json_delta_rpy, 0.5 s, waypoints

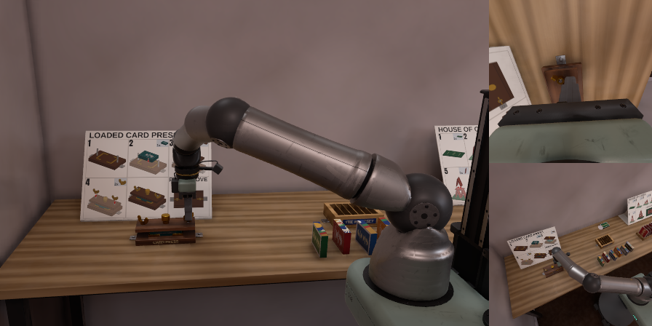R 463 -467 835, 0 0 -100, 2 100 0, 0. Base. Camera 450 680 1334, -12 -95 -28, -99 12 1

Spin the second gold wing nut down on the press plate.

{"arm": {"position": {"x": -7.5, "y": -43.4, "z": 0.0}, "rotation": {"roll": 0.0, "pitch": -0.3, "yaw": 7.0}}, "base": {"forward": -0.5, "left": 0.1, "turn_left": 0.0}}
